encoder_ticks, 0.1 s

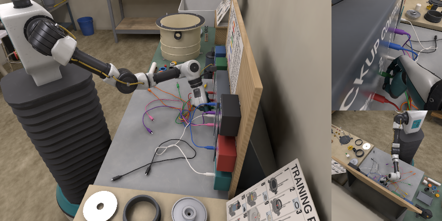R joints 40 15 49 -21 -86 140, 558 -493 854, 49 -17 -86, -69 -67 -26, 1, tips 15 35 105, 18 57 108, 6 46 63, -10 43 56, -22 42 50. Torso joints 379. Base. Camera -96 -1093 1583, 42 64 -64, 81 -58 -5
2504,2220,2610,1806,1073,3641,1,15,35,105,18,57,108,6,46,63,-10,43,56,-22,42,50,379,0,0,2048

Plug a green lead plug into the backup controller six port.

2523,2223,2579,1804,1093,3640,0,20,54,95,23,37,95,6,46,63,-10,44,56,-21,41,51,379,0,0,2048
